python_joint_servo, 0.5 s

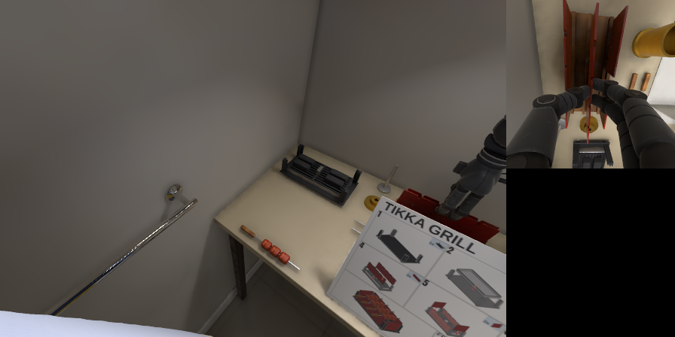R joints 114 37 -124 102 -69 18 -20, 764 -254 107, -7 1 -100, -99 15 7, 0, tips 0 -10 176, 15 9 178, -15 9 177. Torso joints 702. Base. Camera 129 34 662, 63 37 -69, 50 -87 -1
arm.servo_j([1.981, 0.654, -2.160, 1.782, -1.205, 0.305, -0.348])
arm.gripper.move(0.000)
arm.move_thumb(0.000, -0.010, 0.176)
arm.move_index(0.015, 0.009, 0.178)
arm.move_middle(-0.015, 0.009, 0.177)
torso.move(0.702)
base.move(0.000, 0.000, 0.000)

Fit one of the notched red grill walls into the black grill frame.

arm.servo_j([1.995, 0.483, -2.083, 1.773, -1.222, 0.359, -0.301])
arm.move_thumb(0.000, 0.009, 0.166)
arm.move_index(0.015, -0.006, 0.170)
arm.move_middle(-0.015, -0.005, 0.171)
